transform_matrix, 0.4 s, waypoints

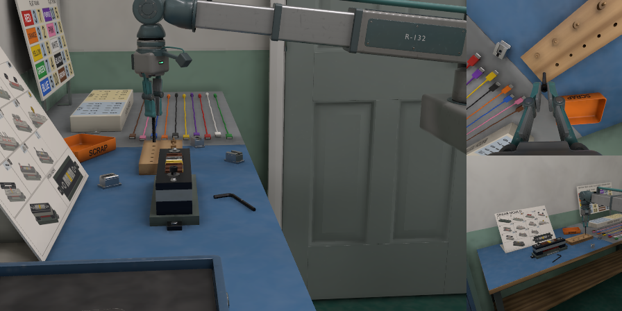R 809 -66 951, 0 0 -100, 57 82 0, 11. Base. Camera 743 1370 1217, -8 -96 -25, -100 8 0
matrix: -0.823 0.568 0.000 0.809 0.568 0.823 0.000 -0.066 0.000 0.000 -1.000 0.951; gripper: 0.011
base: 0.000 0.000 0.000

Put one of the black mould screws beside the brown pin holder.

matrix: -0.823 0.568 0.001 0.809 0.568 0.823 0.000 -0.066 -0.001 0.001 -1.000 0.943; gripper: 0.000
